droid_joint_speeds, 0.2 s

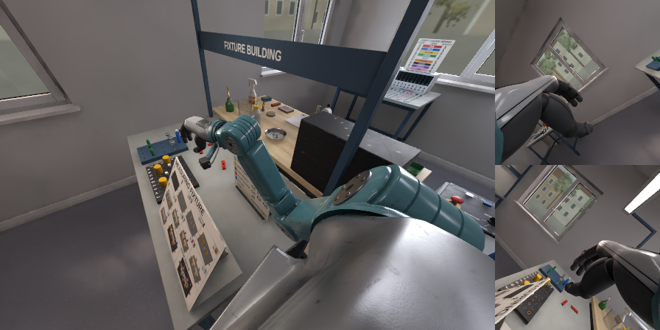R joints 22 20 2 135 14 -82 12, 499 -276 387, 57 0 -82, 82 0 57, 26, tips 15 26 125, 24 67 125, 6 67 126. L joints 22 21 0 135 14 -82 15, 497 272 385, 56 0 -83, -83 0 -56, 48, tips 15 -15 124, 24 -78 125, 7 -79 126. Torso joints 472. Base. Head -48 41. Camera 81 -63 678, 50 -57 -65, -75 -66 0

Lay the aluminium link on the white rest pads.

[0.00, -0.06, 0.03, 0.00, -0.01, -0.01, -0.07, 0.73, 0.000, 0.000, 0.000, 0.000, 0.000, 0.000, 0.000, 0.000, 0.000, 0.00, 0.00, 0.00, 0.00, 0.00, 0.00, 0.00, 0.50, 0.000, 0.000, 0.000, 0.000, 0.000, 0.000, 0.000, 0.000, 0.000, 0.000, 0.000, 0.000, 0.00, 0.00, 0.00]
